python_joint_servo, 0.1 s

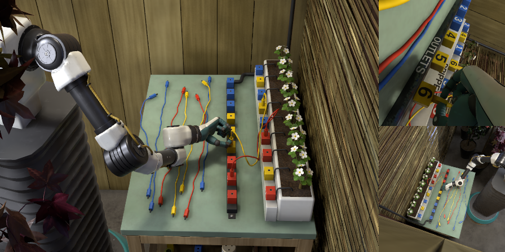R joints -28 40 79 -67 -41 51, 296 -605 68, 6 -95 -32, 100 6 2, 2, tips 18 35 106, 18 57 108, 7 46 62, -10 43 56, -22 42 51. Torso joints 439. Base. Camera -962 -912 1242, 71 27 -65, 32 -95 -4
arm.servo_j([-0.488, 0.694, 1.385, -1.176, -0.724, 0.896])
arm.gripper.move(0.002)
arm.move_thumb(0.018, 0.035, 0.106)
arm.move_index(0.018, 0.057, 0.108)
arm.move_middle(0.007, 0.046, 0.062)
arm.move_ring(-0.010, 0.043, 0.056)
arm.move_little(-0.022, 0.042, 0.051)
torso.move(0.439)
base.move(0.000, 0.000, 0.000)

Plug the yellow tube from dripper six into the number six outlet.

arm.servo_j([-0.464, 0.670, 1.341, -1.216, -0.705, 0.903])
arm.gripper.move(0.000)
arm.move_thumb(0.023, 0.057, 0.092)
arm.move_index(0.023, 0.038, 0.093)
arm.move_middle(0.007, 0.046, 0.063)
